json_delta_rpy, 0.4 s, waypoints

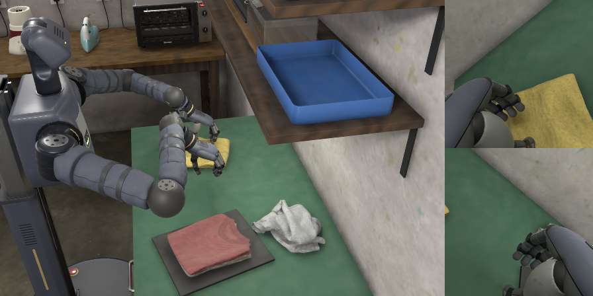R 490 -95 935, 0 2 -100, 100 -1 -1, 37, tips 15 21 124, 21 73 125, 4 73 125, -13 74 121, -28 76 110. L 532 173 870, 0 -3 -100, -100 2 0, 38, tips 15 -21 124, 21 -75 125, 4 -74 125, -12 -74 122, -28 -76 109. Base. Camera 297 -1311 1856, 16 81 -56, 98 -21 -2

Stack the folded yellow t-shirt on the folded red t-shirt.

{"right": {"position": {"x": 61.4, "y": 133.5, "z": -31.3}, "rotation": {"roll": 9.1, "pitch": 0.5, "yaw": -4.6}, "thumb": {"thumb_x": 0.1, "thumb_y": -0.9, "thumb_z": 0.0}, "index": {"index_x": -0.6, "index_y": 0.4, "index_z": 0.0}, "middle": {"middle_x": 0.0, "middle_y": -0.3, "middle_z": 0.0}, "ring": {"ring_x": 0.0, "ring_y": -0.1, "ring_z": 0.0}, "little": {"little_x": 0.1, "little_y": -0.2, "little_z": 0.0}}, "left": {"position": {"x": 45.2, "y": 43.5, "z": 14.4}, "rotation": {"roll": -7.2, "pitch": 1.4, "yaw": -14.8}, "grip": 0.38, "thumb": {"thumb_x": 0.2, "thumb_y": -0.2, "thumb_z": 0.0}, "index": {"index_x": 0.0, "index_y": 1.8, "index_z": 0.3}, "middle": {"middle_x": 0.0, "middle_y": 1.1, "middle_z": 0.6}, "ring": {"ring_x": 0.0, "ring_y": 0.9, "ring_z": 0.0}, "little": {"little_x": 0.0, "little_y": 0.1, "little_z": 0.0}}, "base": {"forward": -0.1, "left": 0.0, "turn_left": 0.0}}
